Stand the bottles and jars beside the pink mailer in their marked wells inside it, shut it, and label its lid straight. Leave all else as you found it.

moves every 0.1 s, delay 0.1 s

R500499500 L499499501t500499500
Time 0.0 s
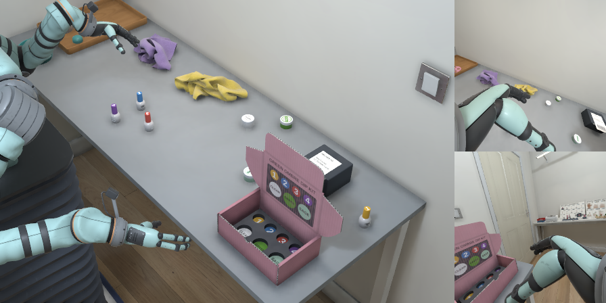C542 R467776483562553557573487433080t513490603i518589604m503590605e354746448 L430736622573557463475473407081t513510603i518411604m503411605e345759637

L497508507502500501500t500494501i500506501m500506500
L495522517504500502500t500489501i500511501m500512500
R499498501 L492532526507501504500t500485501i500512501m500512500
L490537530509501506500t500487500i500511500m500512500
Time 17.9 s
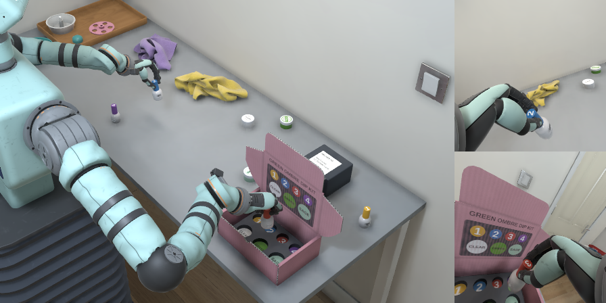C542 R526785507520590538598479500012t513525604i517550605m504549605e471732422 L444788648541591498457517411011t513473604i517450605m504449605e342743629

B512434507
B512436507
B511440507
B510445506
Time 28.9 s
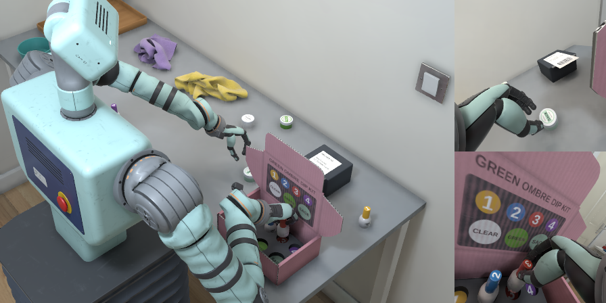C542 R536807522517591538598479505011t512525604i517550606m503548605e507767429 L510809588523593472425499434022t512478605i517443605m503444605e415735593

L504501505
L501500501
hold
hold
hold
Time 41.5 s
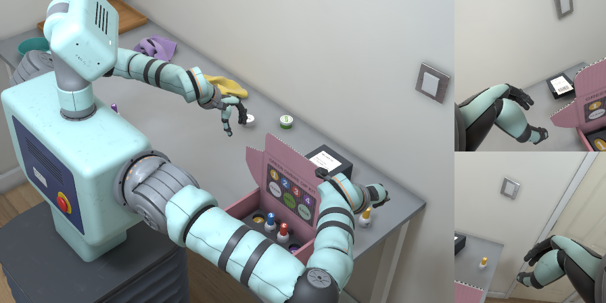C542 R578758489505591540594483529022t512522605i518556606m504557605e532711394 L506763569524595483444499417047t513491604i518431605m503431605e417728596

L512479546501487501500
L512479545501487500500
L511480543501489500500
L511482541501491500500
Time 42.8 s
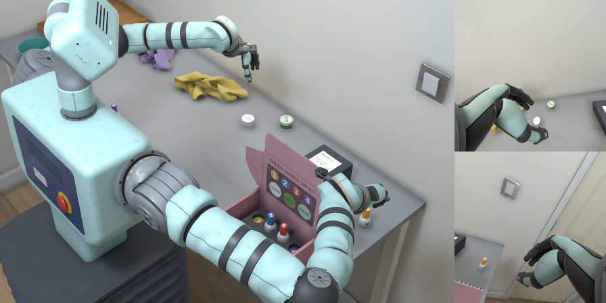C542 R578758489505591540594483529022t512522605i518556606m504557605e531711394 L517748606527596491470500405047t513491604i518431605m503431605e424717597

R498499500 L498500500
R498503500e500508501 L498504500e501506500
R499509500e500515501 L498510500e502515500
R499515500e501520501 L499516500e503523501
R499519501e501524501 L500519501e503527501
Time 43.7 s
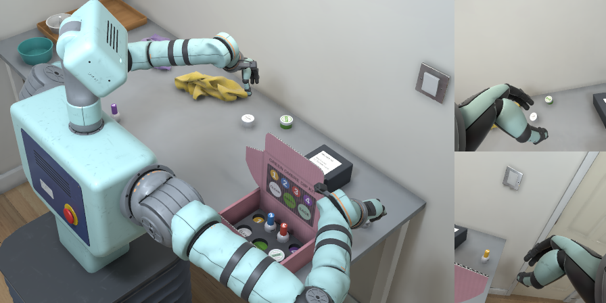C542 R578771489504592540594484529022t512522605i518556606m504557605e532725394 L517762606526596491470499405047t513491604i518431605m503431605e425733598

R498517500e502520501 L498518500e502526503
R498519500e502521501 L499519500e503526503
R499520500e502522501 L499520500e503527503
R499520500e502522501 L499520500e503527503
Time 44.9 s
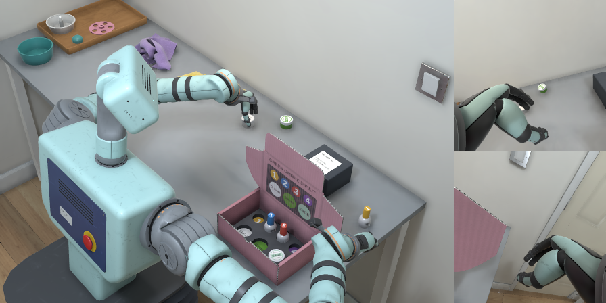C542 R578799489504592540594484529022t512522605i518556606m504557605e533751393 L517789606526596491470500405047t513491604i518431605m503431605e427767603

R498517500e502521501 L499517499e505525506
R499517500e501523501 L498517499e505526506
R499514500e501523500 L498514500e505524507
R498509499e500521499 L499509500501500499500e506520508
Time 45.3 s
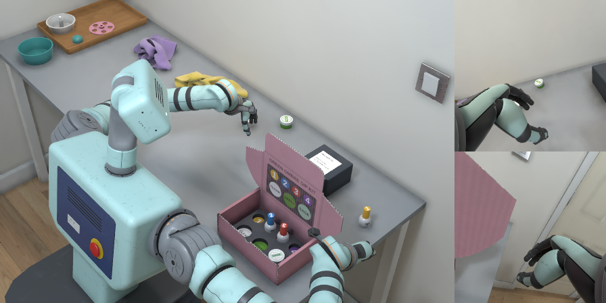C542 R578807489504592540594484529022t512522605i518556606m504557605e533760393 L517798606526596491470499405047t513491604i518431605m503431605e429778606

R498504499500500499500e499518499 Le504512505
R498499500e499511499 L498498499
R498497499
hold
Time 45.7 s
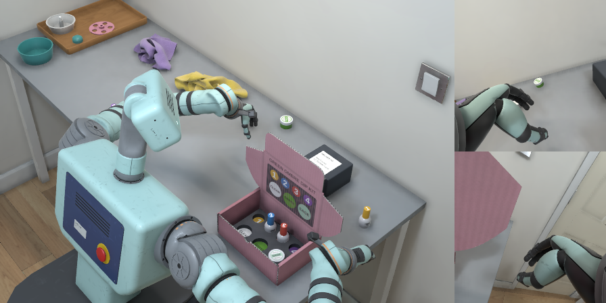C542 R578810489504592540594483529022t512522605i518556606m504557605e533767393 L517799606527596492470500405047t513491604i518431605m503431605e430783608

hold
hold
R507493511500493500500t501497500i500503500m500503500 L497502518t500503500i500496500m500496500
R515486522501486500500t501495500i500506500m500506500 L494503536t500504500m500495500
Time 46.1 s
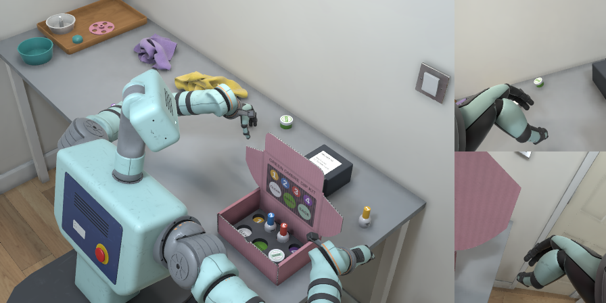C542 R578810489505591540594483529022t512522605i518556606m504557605e532767393 L517800606527596492470500405047t513491604i518431605m503431605e430783608

R518482527501484499500 L493505546
R518481528501484499500 L493507549500501500500
R517480527501483499500 L493508550
R517480527501483499500 L493509550
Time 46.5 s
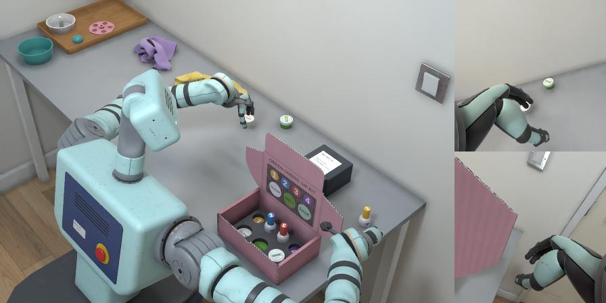C542 R585804500496591541585482549032t513517605i518562606m504562605e542757401 L515802624526596491469499405054t512494604i518427605m503427605e424782610

R516483529501484499500 L493511546
R515487531501483499500 L494511541
R515493533501483499500 L496509531
R514498534501483499500 L497506520
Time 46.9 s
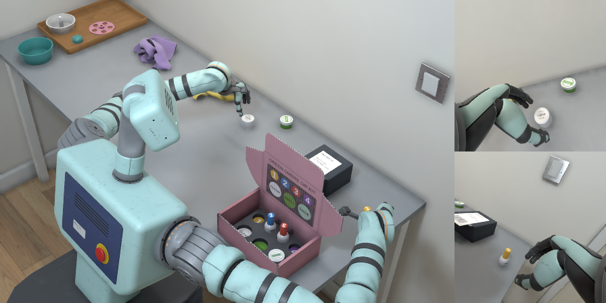C542 R592797512486591539570481569032t513517605i518562606m504563605e550762412 L512807645526596490468499405055t512494604i518427605m503427605e422782611

R513504534501484499500 L498504510
R511508531501485499500 L498501504
R507509524501488499500 L498500501
R503507516501492499500
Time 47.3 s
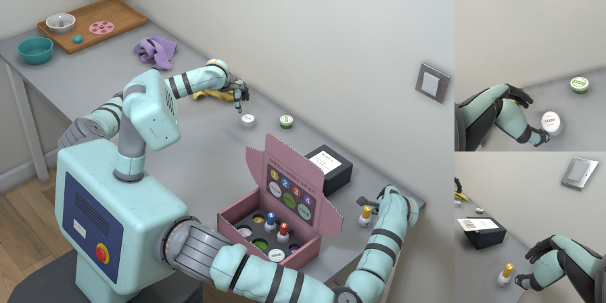C542 R598799527477591535551480584032t513517605i518562606m504563605e557774431 L512809651526596491469500405055t512494604i518427605m503427605e422782611

R501505508500495499500 L499499499500501500500
R500502503
R499500501 L499498499500500500500
hold
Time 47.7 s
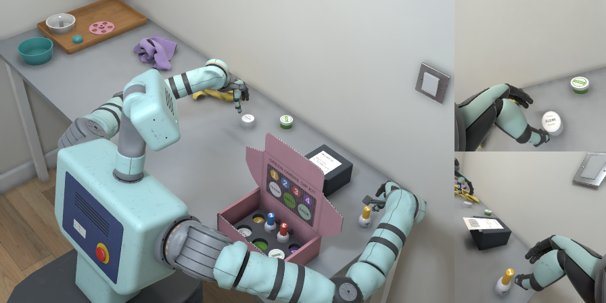C542 R599802532474591534543479588032t513517605i518562606m504563605e558777439 L512809651526596491468500405055t512494604i518427605m503427605e422782611

hold
hold
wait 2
R500498499 L499499499
hold
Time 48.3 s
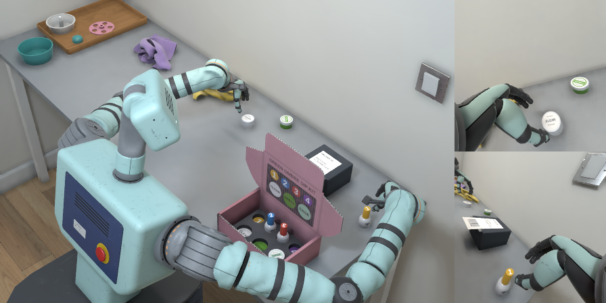C542 R599802532475591534543479588032t513517605i518562606m504563605e558777439 L512809651526596491468500405055t512494604i518427605m503427605e422782611

R499499499 L499499499
hold
hold
R496508503 L502509499
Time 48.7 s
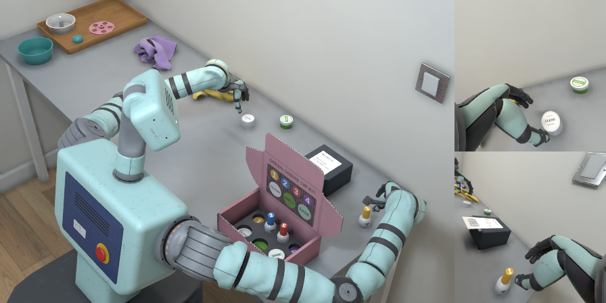C542 R600802532475591534543479588032t513517605i518562606m504563605e558777439 L512809651526596491468500405055t512494604i518427605m503427605e422782611

R493517507 L506519500
R493520508 L507521500
R493518507 L505518499
R494515506500500499500 L504516498
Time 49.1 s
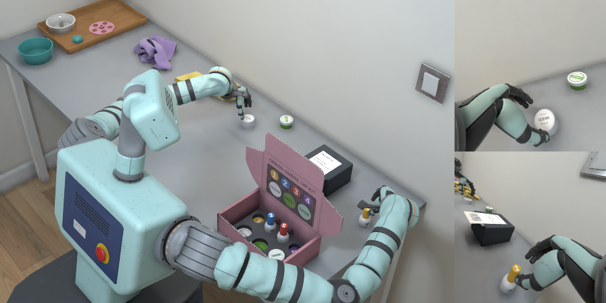C542 R598809535474591534543479588032t513517605i518562606m504563605e557781440 L514817651526596491468499405055t512494604i518427605m503427605e424784609

R494513505 L503513498
R495510504 L502510498
R496506503 L501507498
R498503501 L500504499
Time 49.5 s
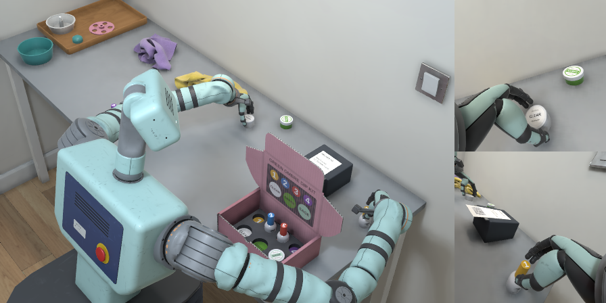C542 R596815537475591534543479588032t513517605i518562606m504563605e556784441 L516823650526596491468499405055t512494604i518427605m503427605e426787608

R499501500 L499502499
L499500499
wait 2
Rt500506500i500493500m500495500 Lt500494500i500506500m500505500
hold
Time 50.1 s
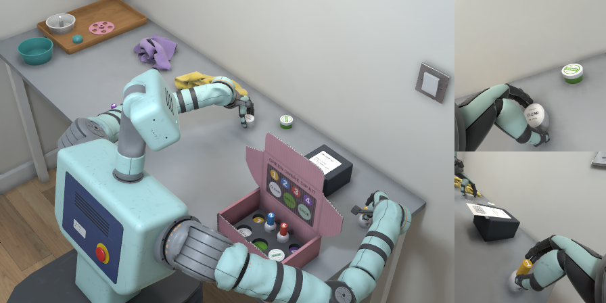C542 R596816537475591534543479588032t513517605i518562606m504563605e555785442 L516825650526596491468500405055t512494604i518427605m503427605e426788607

Rt500506500i500492500m500495500 Lm500505500
Rt500505500i500492499m500495500 Lt500495500i500505500m500505500
Rt500504500i500492499m500495500 Lt500496500i500505500m500505500
Rt499504500i500493500m500495500 Lt500496500i500505500m500505500
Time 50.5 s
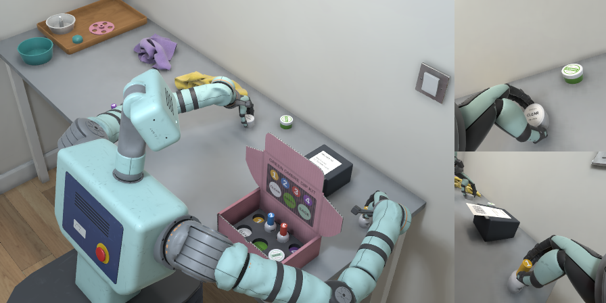C542 R596816537475591534543479588019t513523605i518554606m504557605e555785442 L516825650526596491468500405043t513489604i518434605m503432605e426788607

Rt499500500i500499500m500494500 Lt500501500i500499500m500505500
Rm500494499 Li500499500m500502500
Rm500494500 Lt500494500i500504500m500501500
Rt500503499i500497499m500499500 Lt501486498i500508499m500502499
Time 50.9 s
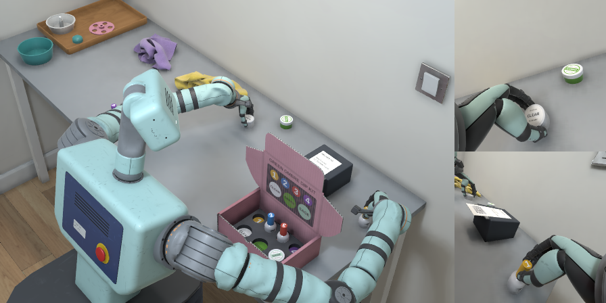C542 R596816537475591534543479588015t513523605i518552606m504550606e555785442 L516825650526596491468500405040t513489605i518435605m503437605e426788607

R498499500t501510498i500493498m500499499 Lt501489498i500506499m500501499
Rt501515496i499490497m500498498 Lt501489498i500506499m500503499
R499493499i499490497m500496498 L499493500i500507498
R499482499 L499483500t500488498i499509498m500505499
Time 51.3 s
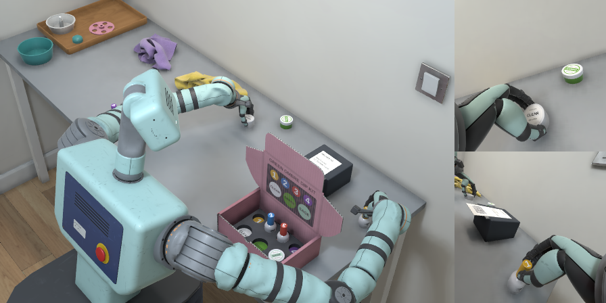C542 R595816538475591534543479588013t513525605i518551606m504550605e555785442 L516825650526596491468500405037t513486604i518436605m503436605e426788607

R502473493500504500500t502514496 L494475496502501498500
R506469482500510501500 L486470490504502495500e479494507
R509469470500515501500t502515495i499489496m500496498 L480468486505503493500t501486498i500510499m501505499
R510471461500517500500t502517495i499488496m500495498 L477469483506505492500t501485497m501506499
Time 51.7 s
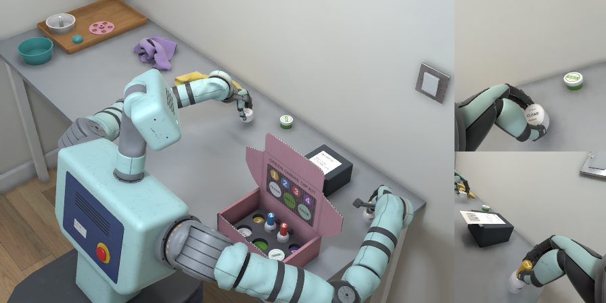C542 R597807534477591535549480585012t512525605i518550606m504549605e557779437 L514816649529595494467504406036t512486604i517437605m503436605e421786610

R507479455500517501500t502518494i499487495 L479475483506505492500t501483497i500511498
R502491451500518501500 L485482487504504494500
R498500451499517501500 L490489492502502497500
R494504454499516501500 L494494496501501498500
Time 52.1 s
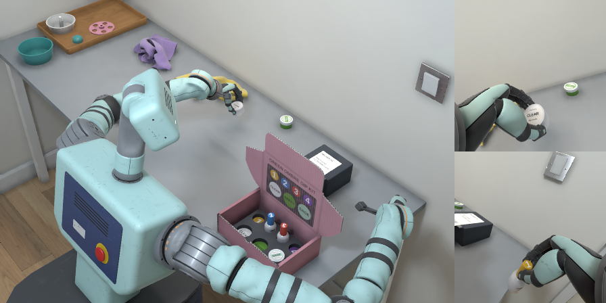C542 R601799515487591540570480568011t512525605i518550606m503549605e552767418 L506805642539592500462516409036t512486604i518438605m504437605e407785611

R493505462500513501500 L497497498
R494503474500509501500
R496501484499506500500 L499499500
R497500491499503500500
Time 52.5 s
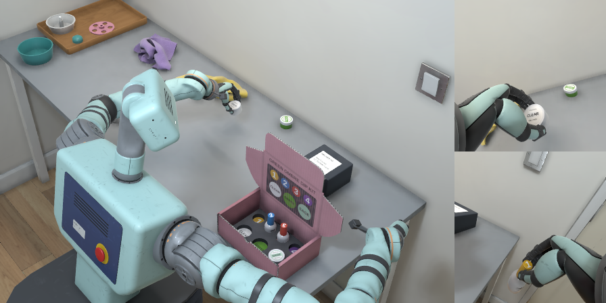C542 R599801499494591542583481553011t512525605i518550606m503549605e545753405 L505804641541591500462517409036t512486604i518438605m504437605e405785611

R498499496
hold
hold
B499500500
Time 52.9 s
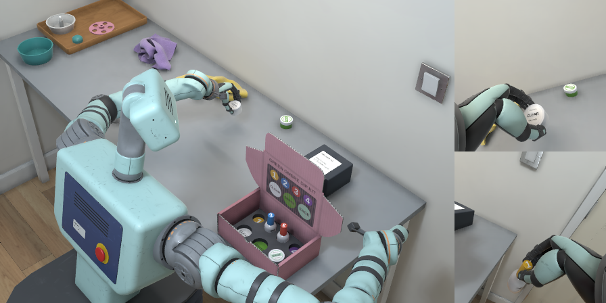C542 R599801497495591541584482551011t512525605i518550606m503549605e544751404 L505804641541591500462517409036t512486604i518438605m504437605e405785611

Lt503483497 B493502500
B481506499
B467511498
B456515498
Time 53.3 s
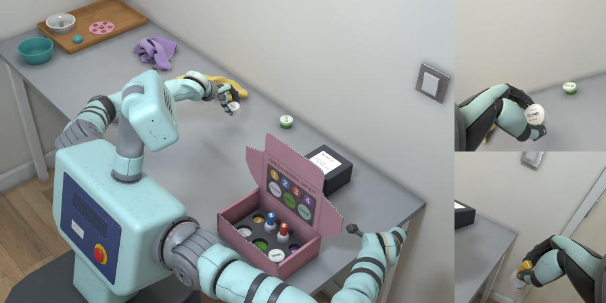C542 R597802495494591541584482551011t512525605i518550606m503549605e540750402 L503805640540592500462517409036t513486604i518438605m504437605e401785610

B448517498
B445518497
R500500499 B446518497
B450517497
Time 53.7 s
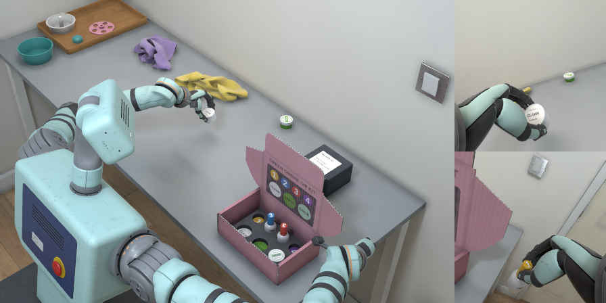C542 R574801484495591541584481551011t512525605i518550606m503549605e519750392 L481803630541591500461517410036t514486604i518438605m504437605e381785601

B457514498
B469511499
B482506499
Lt500483497
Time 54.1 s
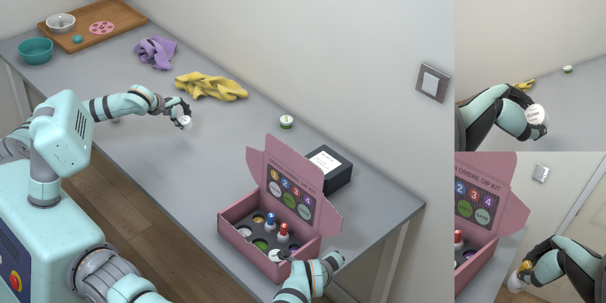C542 R556801475496591541585481550011t512525605i518550606m503549605e500751384 L464803622541591500461517410036t514486604i518438605m504437605e365785593

hold
hold
hold
hold
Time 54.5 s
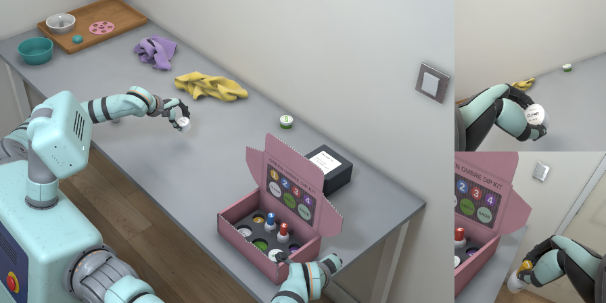C542 R556802475495591541585482550011t512525605i518550606m503549605e499751383 L464804621540592499460517410036t513486604i518438605m504437605e364785593

hold
hold
hold
hold
